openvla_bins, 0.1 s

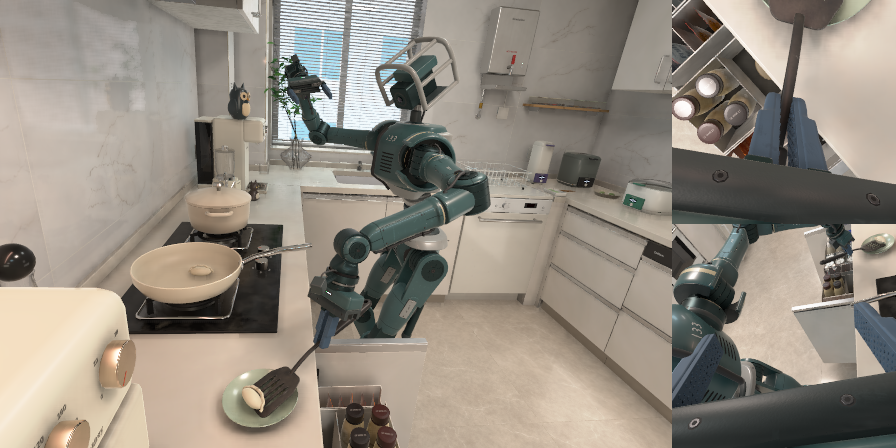R -77 -433 1271, 39 68 -62, -92 25 -29, 110. L -29 241 770, -29 95 13, -68 -30 67, 8. Camera 1418, 7 -94 -34

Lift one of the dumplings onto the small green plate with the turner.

128 128 128 128 128 128 255 127 126 127 131 130 124 0
